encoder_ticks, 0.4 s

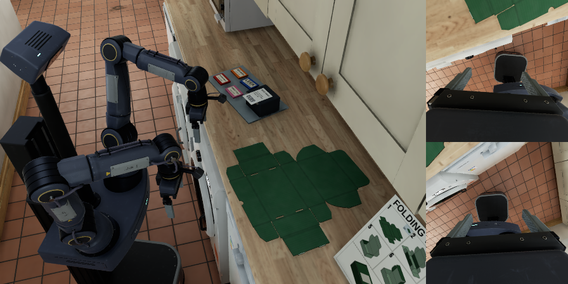R joints -25 11 7 100 -18 80 38, 362 -99 192, 0 0 -100, 0 -100 0, 110. L joints -11 4 0 99 -20 82 16, 380 232 195, 0 0 -100, 0 -100 0, 110. Torso joints 505. Base. Camera 645 -816 1164, -15 70 -69, 99 16 -5
1759,2174,2131,3190,1838,2962,2476,110,1917,2094,2052,3176,1822,2977,2226,110,505,0,0,2048

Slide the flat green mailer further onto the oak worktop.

1760,2175,2131,3190,1838,2962,2476,110,1917,2094,2052,3176,1822,2977,2226,110,505,44,-50,2157
